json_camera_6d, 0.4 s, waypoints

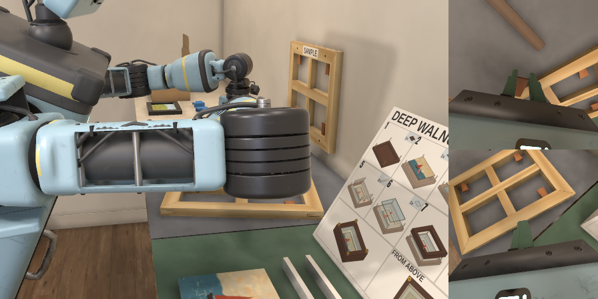R 51 84 984, 22 52 82, 94 10 -32, 0. L 37 -27 1336, 0 95 31, 64 24 -73, 23. Base. Camera 459, 1 -95 -30
{"right": {"position": [0.051, 0.084, 0.984], "rotation": [0.254, -0.846, 0.468, 0.941, 0.104, -0.323], "gripper": 0.000}, "left": {"position": [0.037, -0.027, 1.336], "rotation": [0.769, -0.194, 0.609, 0.639, 0.237, -0.731], "gripper": 0.023}, "base": [0.000, 0.000, 0.000]}

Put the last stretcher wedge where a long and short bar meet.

{"right": {"position": [-0.014, 0.086, 0.987], "rotation": [0.014, -0.833, 0.553, 1.000, 0.006, -0.016], "gripper": 0.000}, "left": {"position": [-0.022, 0.018, 1.212], "rotation": [0.377, -0.280, 0.883, 0.926, 0.118, -0.358], "gripper": 0.012}, "base": [0.000, 0.000, 0.000]}
